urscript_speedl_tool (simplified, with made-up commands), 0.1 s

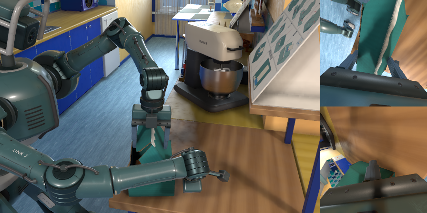R 90 609 804, 0 70 71, 4 71 -70, 0. L -26 523 850, -5 100 0, 100 5 2, 82. Base. Camera 658, 0 42 91, 100 -1 0

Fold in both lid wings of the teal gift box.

right: speedl(in_tool([0.000, 0.000, 0.000, 0.00, 0.00, 0.00]), a=5)
right: rq_move(254)
left: speedl(in_tool([0.000, 0.000, 0.000, 0.00, 0.00, 0.00]), a=5)
left: rq_move(68)
set_base([0.000, 0.000, 0.00])
